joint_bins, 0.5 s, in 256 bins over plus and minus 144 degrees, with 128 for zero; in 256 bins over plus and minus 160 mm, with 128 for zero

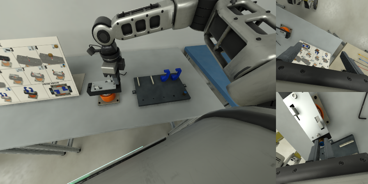R joints 100 24 -103 99 97 -79 -167, 424 -55 131, 0 0 -100, 87 -49 0, 13. L joints 2 142 16 78 141 -111 5, 325 393 495, 0 0 -100, 0 100 0, 110. Torso joints 454. Base. Head -23 54. Camera 107 -28 457, 54 -23 -81, -39 -92 0

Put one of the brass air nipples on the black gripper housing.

129 128 126 128 129 129 156 1 128 128 128 128 128 128 128 255 128 128 128 128 128 128
